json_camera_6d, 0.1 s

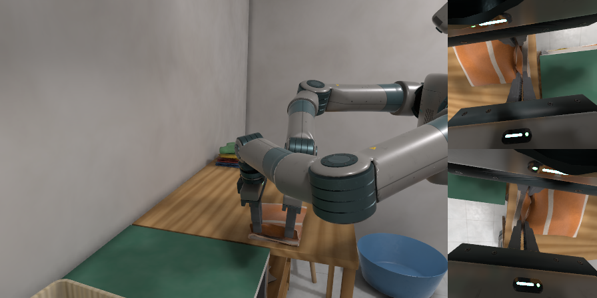R 187 235 959, -1 88 48, 29 -46 84, 7. L 100 227 985, 11 89 44, -28 46 -84, 5. Base. Camera 1254, 1 -97 -24
{"right": {"position": [0.187, 0.235, 0.959], "rotation": [-0.957, -0.147, 0.251, 0.291, -0.456, 0.841], "gripper": 0.007}, "left": {"position": [0.100, 0.227, 0.985], "rotation": [0.953, 0.029, -0.301, -0.281, 0.456, -0.845], "gripper": 0.005}, "base": [0.000, 0.000, 0.000]}

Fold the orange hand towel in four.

{"right": {"position": [0.188, 0.236, 0.963], "rotation": [-0.954, -0.151, 0.258, 0.299, -0.463, 0.834], "gripper": 0.007}, "left": {"position": [0.099, 0.227, 0.989], "rotation": [0.953, 0.031, -0.301, -0.281, 0.464, -0.840], "gripper": 0.004}, "base": [0.000, 0.000, 0.000]}
